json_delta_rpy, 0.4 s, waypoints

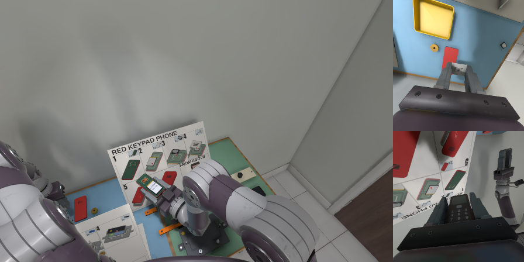R 391 178 187, 59 81 -1, -81 59 2, 52. L 343 529 114, 1 -1 -100, -48 88 -1, 33. Base. Camera 24 3 831, 72 0 -69, 0 -100 0

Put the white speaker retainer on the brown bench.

{"right": {"position": {"x": 0.5, "y": -0.2, "z": 0.2}, "rotation": {"roll": 0.1, "pitch": -0.2, "yaw": 0.0}, "grip": 0.45}, "left": {"position": {"x": -9.4, "y": 48.9, "z": -71.3}, "rotation": {"roll": 0.8, "pitch": -0.1, "yaw": -0.4}, "grip": 0.00}}
